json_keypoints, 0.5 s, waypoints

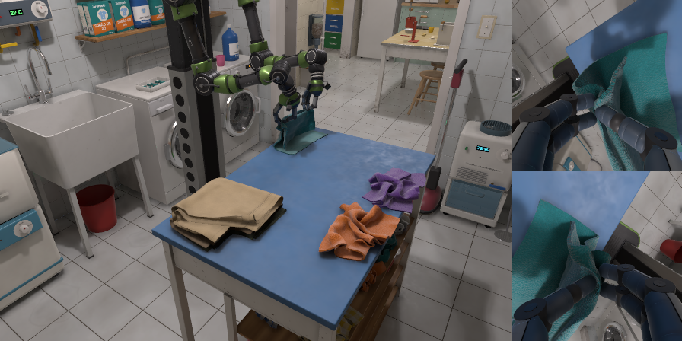R 476 -88 991, -32 0 -95, -78 -57 26, 1, tips 0 -9 141, 12 11 145, -12 8 144. L 495 112 991, -32 0 -95, 79 -55 -26, 0, tips 0 7 141, 12 -9 144, -12 -6 144. Base. Camera 1268 -1390 1638, -51 70 -51, 82 57 -3
{"right": {"points": [514.0, -87.1, 1105.1, 483.9, -81.5, 988.5, 467.4, -93.6, 994.2], "thumb": [0.0, -8.9, 141.1], "index": [11.5, 11.0, 144.6], "middle": [-11.5, 8.0, 143.8]}, "left": {"points": [532.9, 112.8, 1105.2, 503.0, 106.9, 988.7, 487.1, 117.9, 993.9], "thumb": [0.0, 7.2, 141.0], "index": [11.5, -9.5, 144.3], "middle": [-11.5, -6.4, 143.7]}, "base": [0.0, 0.0, 0.000]}

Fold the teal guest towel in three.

{"right": {"points": [564.0, -91.8, 1085.1, 533.8, -86.8, 968.6, 518.5, -98.6, 973.8], "thumb": [0.0, 13.8, 128.2], "index": [11.5, -8.3, 135.2], "middle": [-11.5, -8.2, 135.3]}, "left": {"points": [582.9, 113.6, 1085.6, 553.7, 108.3, 968.9, 537.9, 119.4, 974.0], "thumb": [0.0, -14.5, 128.0], "index": [11.5, 9.9, 134.3], "middle": [-11.5, 9.8, 135.0]}, "base": [0.3, -0.4, 0.000]}
